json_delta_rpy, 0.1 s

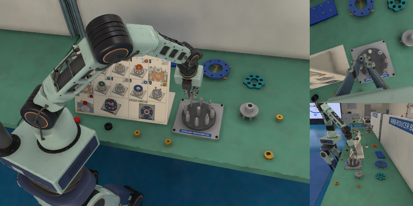R 467 -299 118, 30 7 -95, 21 -98 0, 15. Base. Camera -341 -643 1024, 57 37 -74, 47 -88 -8

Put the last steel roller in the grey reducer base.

{"arm": {"position": {"x": -0.1, "y": 0.3, "z": -1.3}, "grip": 0.00}}
